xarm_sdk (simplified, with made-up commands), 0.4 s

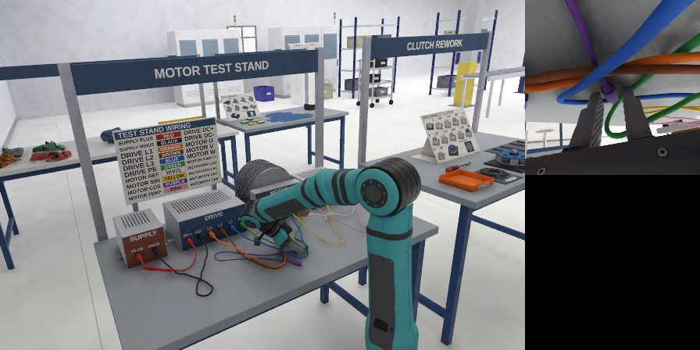R 529 -37 17, -25 -64 -72, 93 -36 0, 22. Base. Camera -438 643 735, 82 -46 -33, -51 -86 -5
arm.set_servo_cartesian([529.2, -37.1, 17.2, -179.8, 43.7, 68.8])
arm.set_gripper_position(168)
base.move(0.0, 0.0, 0.0)

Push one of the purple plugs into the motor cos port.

arm.set_servo_cartesian([525.9, -45.8, 18.0, -179.8, 37.6, 68.8])
